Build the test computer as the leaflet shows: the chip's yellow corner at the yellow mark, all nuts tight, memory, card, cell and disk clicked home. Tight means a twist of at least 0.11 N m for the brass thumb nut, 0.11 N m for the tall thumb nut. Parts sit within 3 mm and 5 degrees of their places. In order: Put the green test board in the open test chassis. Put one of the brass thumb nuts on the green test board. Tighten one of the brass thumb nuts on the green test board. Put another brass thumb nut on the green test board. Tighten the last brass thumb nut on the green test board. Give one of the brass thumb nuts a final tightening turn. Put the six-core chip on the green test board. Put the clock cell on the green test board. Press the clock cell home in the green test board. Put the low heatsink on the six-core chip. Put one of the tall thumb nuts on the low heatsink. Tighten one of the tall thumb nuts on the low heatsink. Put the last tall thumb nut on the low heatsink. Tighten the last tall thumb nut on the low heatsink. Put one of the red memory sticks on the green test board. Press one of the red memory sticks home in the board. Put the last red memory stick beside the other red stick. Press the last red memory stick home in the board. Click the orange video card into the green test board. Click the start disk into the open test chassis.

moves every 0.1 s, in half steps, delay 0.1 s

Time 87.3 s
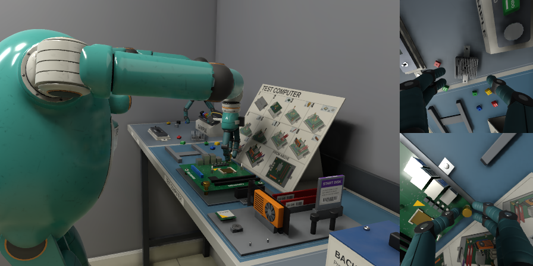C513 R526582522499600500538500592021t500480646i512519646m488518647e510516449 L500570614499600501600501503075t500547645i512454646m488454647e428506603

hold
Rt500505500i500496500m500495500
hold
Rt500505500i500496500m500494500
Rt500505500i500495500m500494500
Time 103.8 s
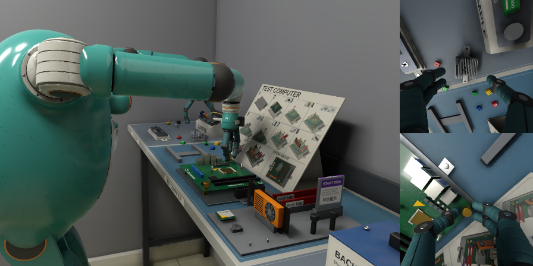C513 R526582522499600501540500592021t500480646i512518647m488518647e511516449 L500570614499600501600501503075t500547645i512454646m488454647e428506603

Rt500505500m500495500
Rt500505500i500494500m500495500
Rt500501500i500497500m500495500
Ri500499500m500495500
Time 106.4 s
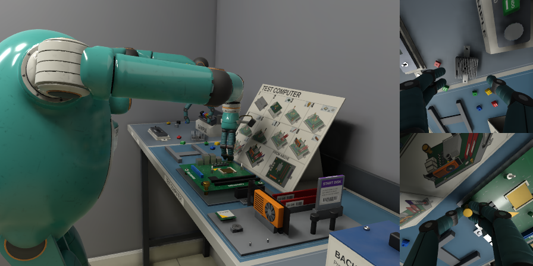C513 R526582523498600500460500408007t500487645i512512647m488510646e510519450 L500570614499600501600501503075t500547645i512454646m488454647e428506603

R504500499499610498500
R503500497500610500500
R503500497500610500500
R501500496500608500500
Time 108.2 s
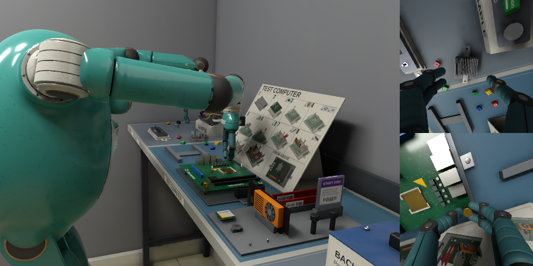C513 R527582522498600500495500600007t500487645i512512647m488510646e510522449 L500570614499600501600501503075t500547645i512454646m488454647e428506603

R500500500500490500500t500499500i500501500m500501500
R500500500500476500500t500498500i500502500m500502500
R500500500500456500500t500497500i500503500m500504500
R500500500500428500500t500496500i500504500m500505500
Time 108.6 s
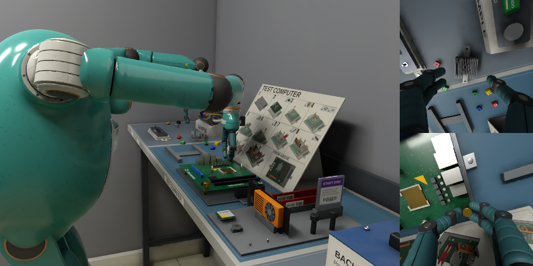C513 R527582522498600500485499599010t500485646i512514647m488511646e510522449 L500570614499600501600501503075t500547645i512454646m488454647e428506603

R502500500500406500500t500495499i500505499m500507500
R502498500500396500500t500497499
R502500500500394500500t500499500i500502500m500503501e499500504
R501500502500394502500m500501500
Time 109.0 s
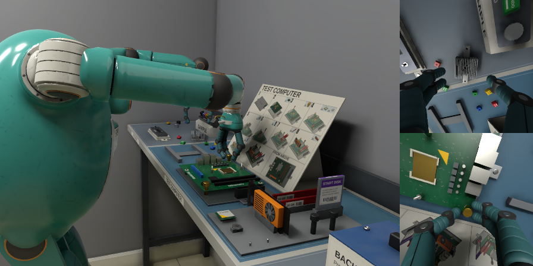C513 R527582522499600500428499569021t500480645i512518647m488518646e510521449 L500570614499600501600501503075t500547645i512454646m488454647e428506603

R500500502500394502500
R501500502500394500500
R500500502500394500500
R500500502500392500500
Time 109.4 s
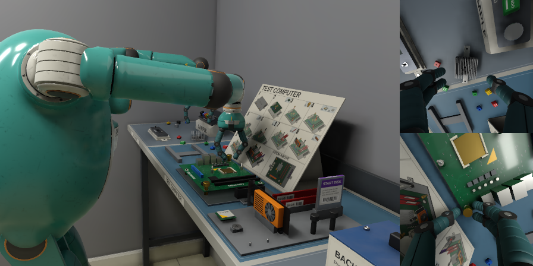C513 R527582523498600500400498496021t500480646i512519647m488519646e510520450 L500570614499600501600501503075t500547645i512454646m488454647e428506603

R500500502500392500500
R500500502500394502500
R500500502501394502500
R498500501502394500500
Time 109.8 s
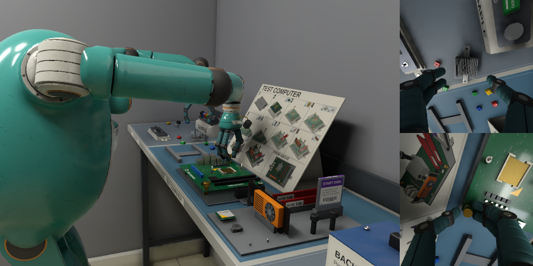C513 R527582523498600500435499424021t500480646i512519647m488519646e510519451 L500570614499600501600501503075t500547645i512454646m488454647e428506603

R498500500500394500500
R498500500500394500500
R498500500500392500500
R498500500500394502500
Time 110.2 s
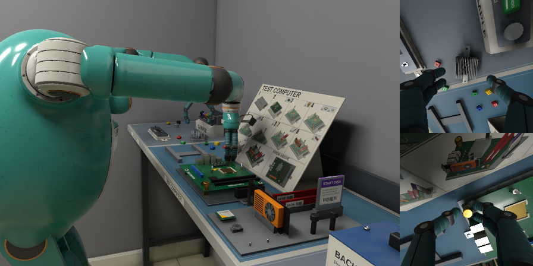C513 R526582523499600500510500401021t500480646i512519647m488519646e510518450 L500570614499600501600501503075t500547645i512454646m488454647e428506603

R498500500500394502500
R499500498500394500500
R499498498500394500500
R500498498501394502500
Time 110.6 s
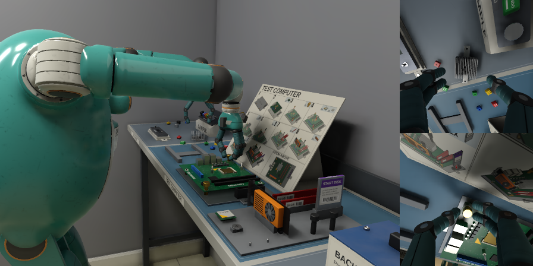C513 R526582523499600500579501439021t500480646i512519647m488519646e510517450 L500570614499600501600501503075t500547645i512454646m488454647e428506603

R500500498501392502500
R500502498500394500500
R500500500500394500500
R500500498500394500500
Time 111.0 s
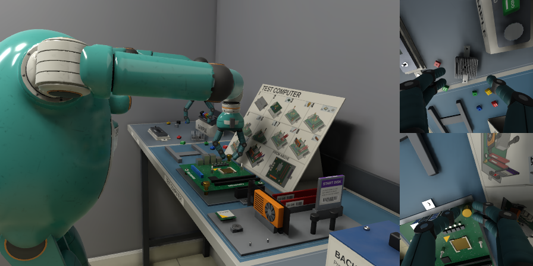C513 R526582522498600500599502516021t500480646i512519647m488519646e510516450 L500570614499600501600501503075t500547645i512454646m488454647e428506603

R500500498500394500500
R502500499500392502500
R502500499500402502500
R500500498500438500500
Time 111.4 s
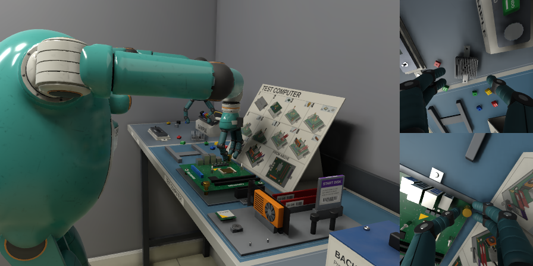C513 R526582522498600500556501583021t500480646i512519647m488519646e510515449 L500570614499600501600501503075t500547645i512454646m488454647e428506603

hold
R500500500
hold
Rt500504500i500495500m500497501
Rt500505500i500494500m500496501
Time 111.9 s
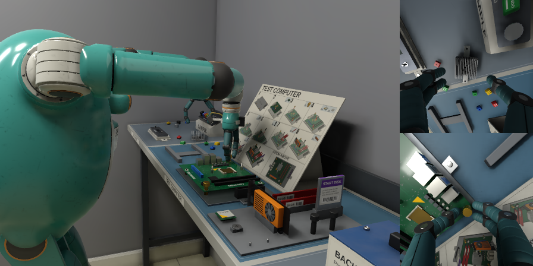C513 R526582522499600500532500595021t500480646i512519647m488519646e511515449 L500570614499600501600501503075t500547645i512454646m488454647e428506603

Rt500505500i500494500m500495500
Rt500505500i500494500m500494500
Rt500501500i500498500m500494500
Ri500499499m500494500
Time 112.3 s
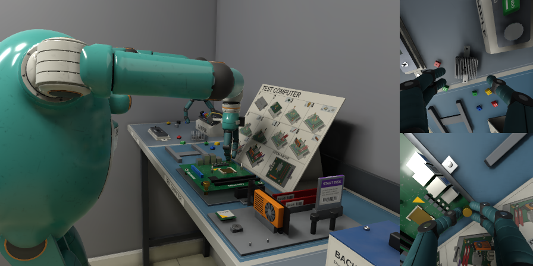C513 R526582522499600500532500595012t500485646i512514648m488514647e511515449 L500570614499600501600501503075t500547645i512454646m488454647e428506603

Rt500502499i500497498m500498499
Rt500514494i500488495m500491495
Rt500523489i500481492m500485492
Rt500523488i500481492m500484492
R500498500500506500500i500481492
R500498502500542500500t500522488e500508500
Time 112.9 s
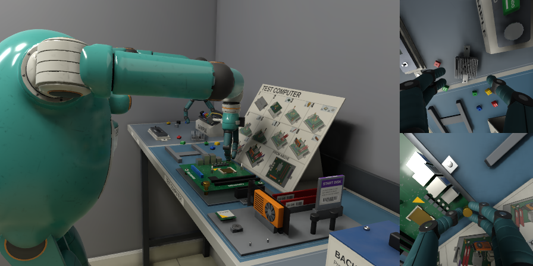C513 R526582522499600500532500595006t500488645i512512646m488510646e511515449 L500570614499600501600501503075t500547645i512454646m488454647e428506603

R500498502500582500500t500523488i500480491m500484493
R500498502500598500500
R499498504500600498500t500526485i500478489m500482491
R499498504500602498500t500529483i500476488m500480490
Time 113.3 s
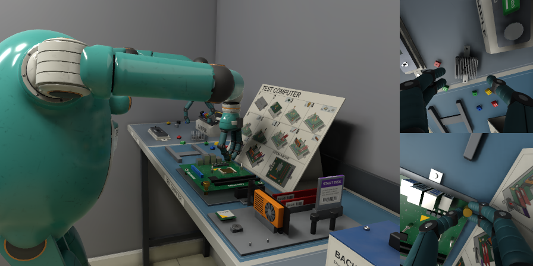C513 R526582522498600500574501567006t500488645i512511647m488509646e511517449 L500570614499600501600501503075t500547645i512454646m488454647e428506603

R499498504500604500500i500475488
R501498504500604500500
R501498504500602498500
R503498505500600498500
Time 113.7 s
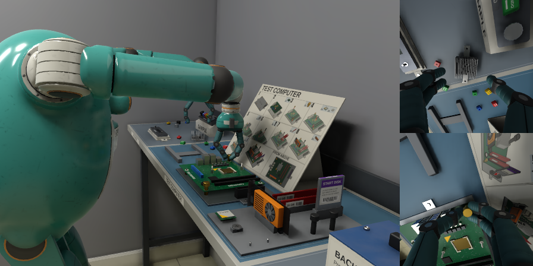C513 R526582522498600500600502495005t500488645i512511646m488509646e510517449 L500570614499600501600501503075t500547645i512454646m488454647e428506603

R503498503500602500500
R503498503500602500500
R503498503500600498500
R503498503499602498500
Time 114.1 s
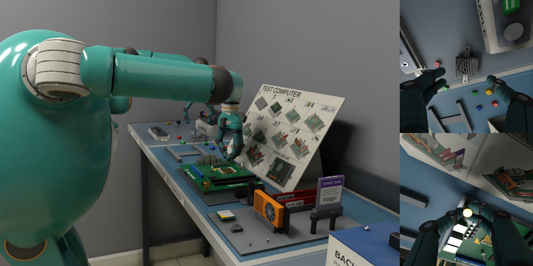C513 R526582523498600500568502427005t500488645i512511647m488509646e510518450 L500570614499600501600501503075t500547645i512454646m488454647e428506603

R506498501500604500500
R506498501500602500500
R504498499500602498500
R504498499500600498500
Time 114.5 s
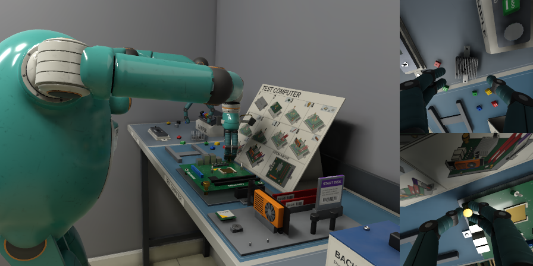C513 R526582523498600500497500400005t500488645i512511647m488509646e510518450 L500570614499600501600501503075t500547645i512454646m488454647e428506603

R504498499500600500500
R504498499500602500500
R505498497498604500500
R503498497498602500500
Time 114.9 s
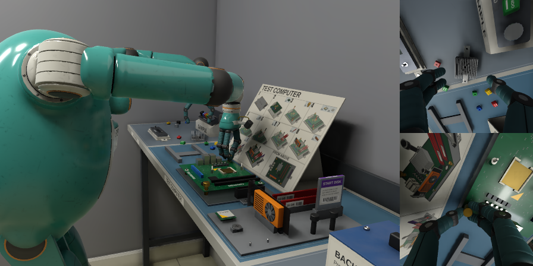C513 R527582523498600501428499431005t500488645i512511647m488509646e510519450 L500570614499600501600501503075t500547645i512454646m488454647e428506603

R503498497500602498500e499510496
R501498496500602498500
R501498496500602500500
R499498498500602500500
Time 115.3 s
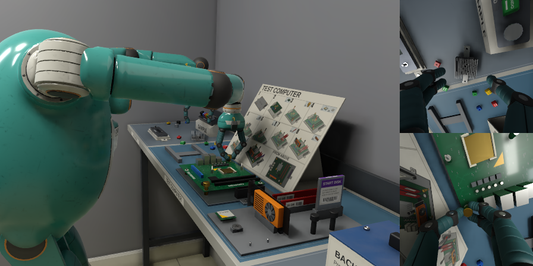C513 R527582523499600500400499501005t500488645i512511647m488509646e510520450 L500570614499600501600501503075t500547645i512454646m488454647e428506603

R499498498500602500500
R499498498500600500500
R499498498498598500500
R498498500498582500500
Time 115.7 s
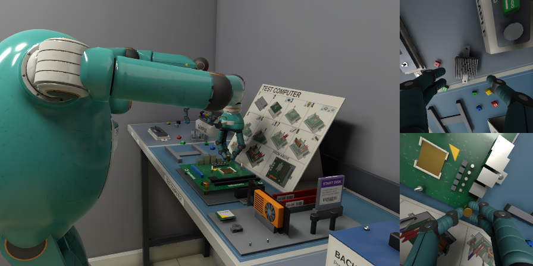C513 R527582522498600501429498571005t500488645i512511647m488509646e510522449 L500570614499600501600501503075t500547645i512454646m488454647e428506603

R498498500500560498500
R498498500500540498500
R498498500500528500500
R498498501500518500500
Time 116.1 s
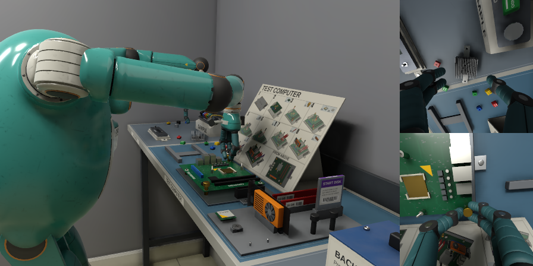C513 R527582522499600500470499595005t500488645i512511647m488509646e510522449 L500570614499600501600501503075t500547645i512454646m488454647e428506603

R500498500500512500500
hold
hold
hold
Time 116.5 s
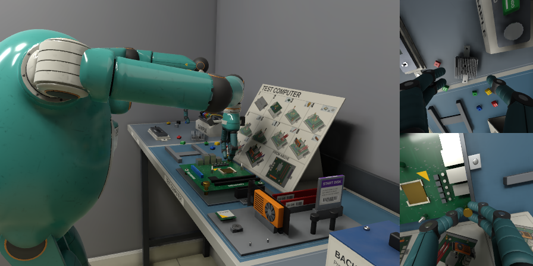C513 R527582522498600501479499598005t500488645i512510647m488510646e510522449 L500570614499600501600501503075t500547645i512454646m488454647e428506603

hold
R500496502
hold
R500494502
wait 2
Rt500516492i500488494m500489495
Rt500501500i500499500m500499500
R500496500500502500500t500499500i500501500m500501500
R500496500t500498500i500502500m500502500
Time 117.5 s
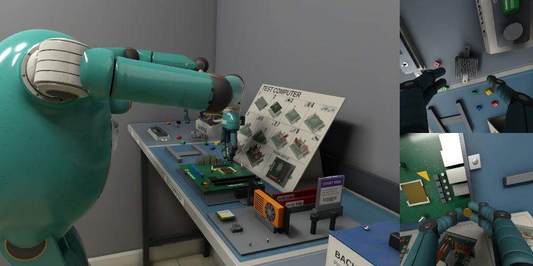C513 R527582522498600500479499598008t500486646i512512647m488511647e510522449 L500570614499600501600501503075t500547645i512454646m488454647e428506603

Rt500497499i500503499m500503499
Rt500494499i500508499m500508499
Rt500493500i500508499m500508500
Rt500496500i500506500m500506500
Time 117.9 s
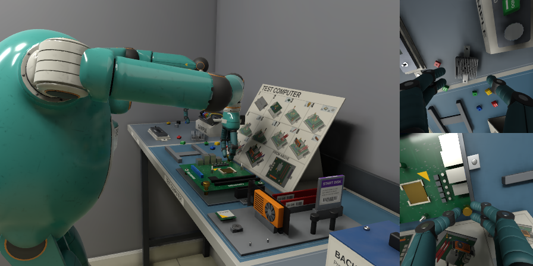C513 R527581522498600500480499598018t500481645i512517646m488516646e510522449 L500570614499600501600501503075t500547645i512454646m488454647e428506603

Ri500502500
hold
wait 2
R500484500500490500500
R500458500500470500500
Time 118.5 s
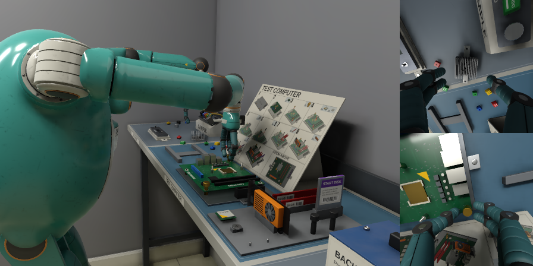C513 R527581522498600500480499598025t500479645i512521646m488520646e510522449 L500570614499600501600501503075t500547645i512454646m488454647e428506603

R496448484500450500500
R487460460500434500500
R479478437500426502500
R474490421500422502500
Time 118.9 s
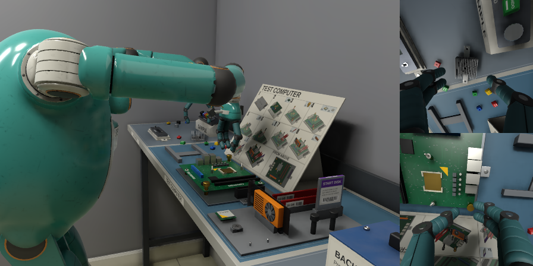C513 R525572518499600500447499585025t500479645i512521646m488520646e512517444 L500570614499600501600501503075t500547645i512454646m488454647e428506603

R472496415500420502500
R471500412500418502500
R471500412500418502500
R471500412500418502500
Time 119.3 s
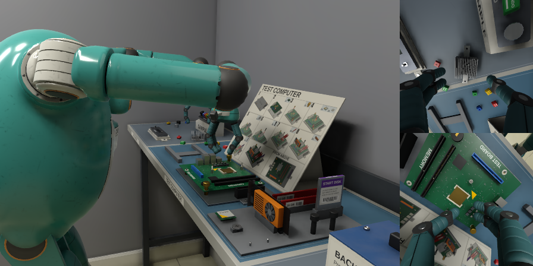C513 R519571499499600500408499539025t500479645i512521646m488520646e516517425 L500570614499600501600501503075t500547645i512454646m488454647e428506603

R471500412500418500500
R471502412500418500500
R472500415500420502500
R473500419500424502500
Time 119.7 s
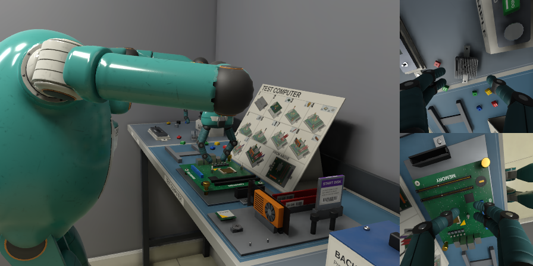C513 R513571480500600501403500477025t500479645i512521646m488520646e515516404 L500570614499600501600501503075t500547645i512454646m488454647e428506603

R477500428500434502500
R480502441500446502500
R487506460500460500500
R493512478500478500500
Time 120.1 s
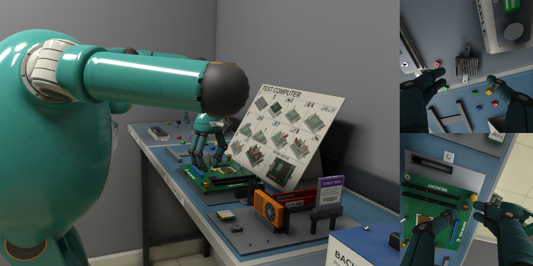C513 R507571464499600501426500433025t500479645i512521646m488520646e511514388 L500570614499600501600501503075t500547645i512454646m488454647e428506603

R498512491500492500500
R499508498
R500502500
R500500500
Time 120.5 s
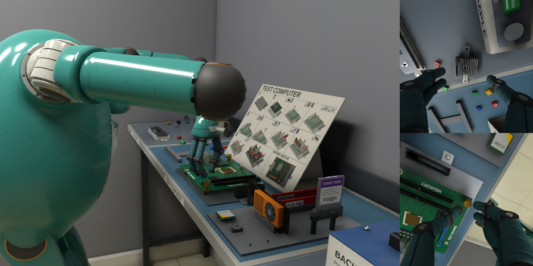C513 R507573461499600501433500425025t500479645i512521646m488520646e509514385 L500570614499600501600501503075t500547645i512454646m488454647e428506603

R500500500500498500500
hold
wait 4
R500502500
hold
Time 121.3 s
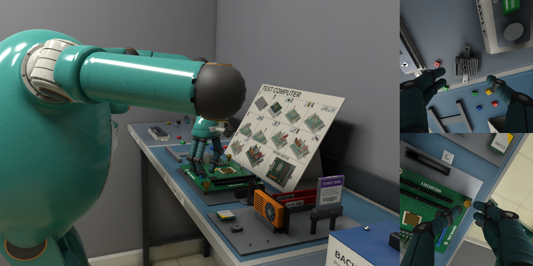C513 R506574461499600501434500425025t500479645i512521646m488520646e509514385 L500570614499600501600501503075t500547645i512454646m488454647e428506603

hold
hold
R500510498
R501522496
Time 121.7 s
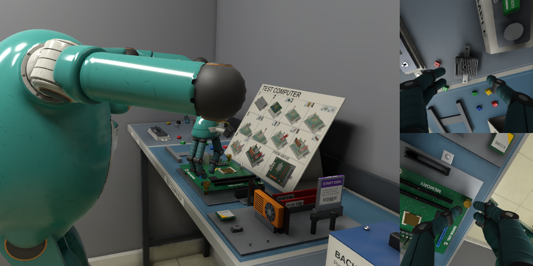C513 R507575460499600501434500425025t500479645i512521646m488520646e509515385 L500570614499600501600501503075t500547645i512454646m488454647e428506603

R503526497
R502524499
R500522498500502500500
R500518498
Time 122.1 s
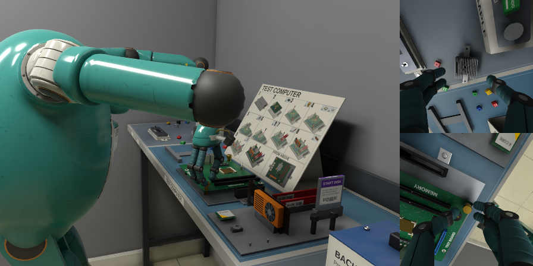C513 R507579460499600501434500425025t500479645i512521646m488520646e509517385 L500570614499600501600501503075t500547645i512454646m488454647e428506603

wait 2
R500500500
hold
Rt500503500i500496500m500497500
Rt500504500m500496500
Rt500504500i500495500
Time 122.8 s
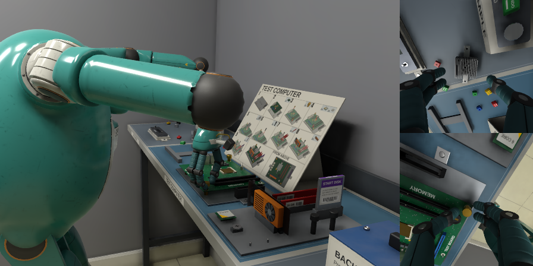C513 R507581460499600501433500425024t500479645i512520646m488520646e508518384 L500570614499600501600501503075t500547645i512454646m488454647e428506603

Rt500504500i500495500m500496500
Rt500504500i500495500m500496500
Rt500504500i500495500
Rt500499500i500495500m500496500
